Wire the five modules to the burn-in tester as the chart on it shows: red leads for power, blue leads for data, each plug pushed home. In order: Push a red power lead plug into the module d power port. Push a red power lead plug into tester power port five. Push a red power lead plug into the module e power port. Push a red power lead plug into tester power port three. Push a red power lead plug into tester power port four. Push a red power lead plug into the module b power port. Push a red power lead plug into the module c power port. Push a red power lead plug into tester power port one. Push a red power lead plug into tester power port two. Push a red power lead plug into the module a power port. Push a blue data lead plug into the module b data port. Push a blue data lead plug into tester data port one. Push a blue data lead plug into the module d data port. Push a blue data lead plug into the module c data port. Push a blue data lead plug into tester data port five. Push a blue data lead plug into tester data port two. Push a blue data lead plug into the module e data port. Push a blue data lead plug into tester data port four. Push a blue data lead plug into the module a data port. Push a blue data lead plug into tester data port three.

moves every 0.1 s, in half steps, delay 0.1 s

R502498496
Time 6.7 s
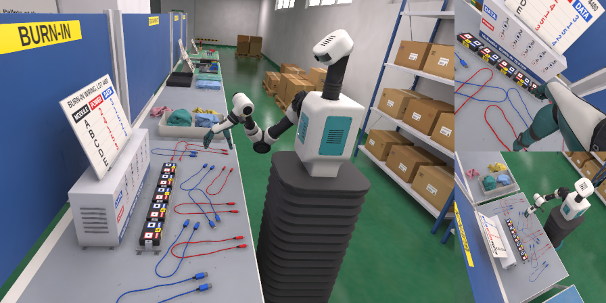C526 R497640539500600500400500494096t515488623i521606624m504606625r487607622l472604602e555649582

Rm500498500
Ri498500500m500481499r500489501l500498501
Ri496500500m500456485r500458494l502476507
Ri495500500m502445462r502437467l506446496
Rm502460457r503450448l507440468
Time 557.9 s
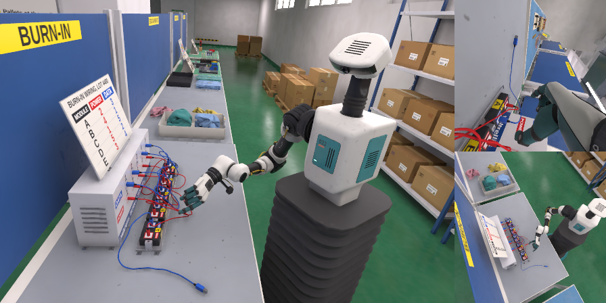C526 R468661455414549485512490401065t517493624i515602625m506543574r490540566l479539560e563652537

Rt499497499
hold
hold
hold
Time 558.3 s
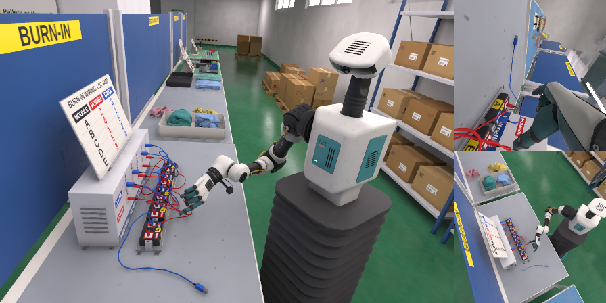C526 R468661455414549485512490401072t516488623i515606623m506543574r490540566l479539560e563652537

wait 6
B499501500
B493505500
B484512501
B477518502
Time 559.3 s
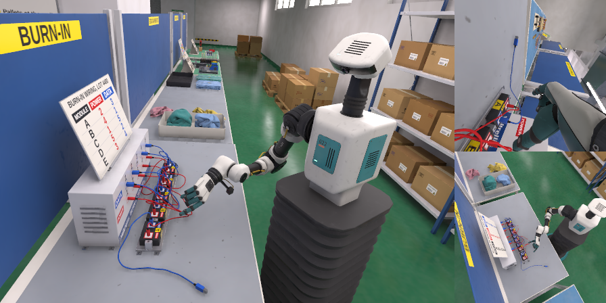C526 R469662455414549485512490401072t516487623i515606623m506543574r490540566l479539560e565652537

B477518502
B486511501
hold
hold
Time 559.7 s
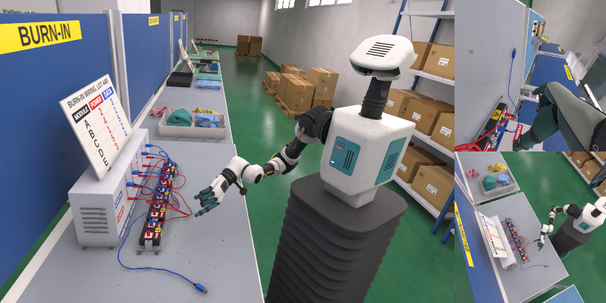C526 R482660453414548484513490401072t516487623i515606623m506543574r490540566l479539560e575652536

hold
hold
hold
hold
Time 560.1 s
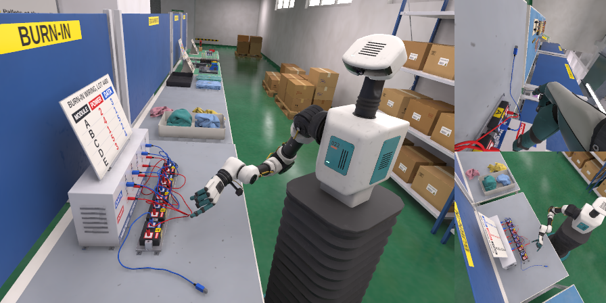C526 R478662454414549484513490401072t516487623i515606623m506543574r490540566l479539560e574652536

hold
hold
hold
hold
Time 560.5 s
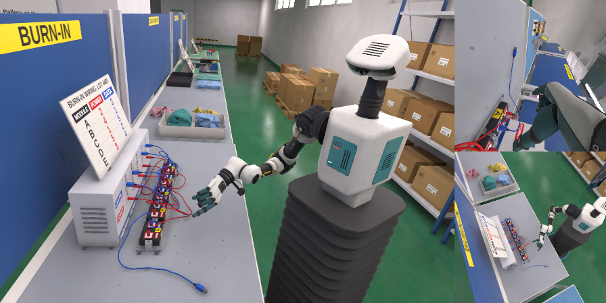C526 R479661454414549484513490401072t516487623i515606623m506543574r490540566l479539560e575652536

hold
hold
R502496496
hold
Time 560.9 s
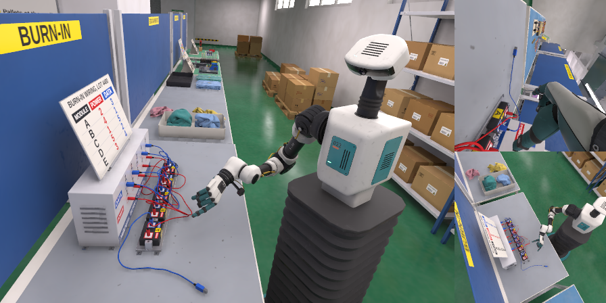C526 R479661454414549484513490401072t516487623i515606623m506543574r490540566l479539560e575652536

hold
R499502493497502494500t499513502i500487502
R499506486494502485500t499518502i500481502
R498512474490504472500i500484501
R500516463486504463500t500511500i500488500
